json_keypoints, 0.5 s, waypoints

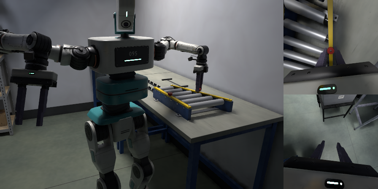R 346 -526 217, 31 -29 -91, -57 -82 7, 52. L 152 528 97, 0 0 -100, -31 95 0, 29. Base. Camera 1059 -604 523, -77 56 -32, 58 81 1
{"right": {"points": [309.5, -491.1, 325.8, 366.7, -496.4, 214.5, 325.7, -555.7, 219.7]}, "left": {"points": [151.9, 527.9, 216.7, 144.2, 551.0, 96.7, 159.2, 504.6, 96.7]}, "base": [0.0, 0.0, 0.000]}

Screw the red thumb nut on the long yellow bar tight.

{"right": {"points": [309.5, -490.9, 325.8, 366.7, -496.2, 214.4, 325.7, -555.5, 219.7]}, "left": {"points": [151.3, 529.1, 216.9, 142.8, 557.0, 96.7, 161.3, 500.1, 97.1]}, "base": [-0.1, 0.0, 0.000]}
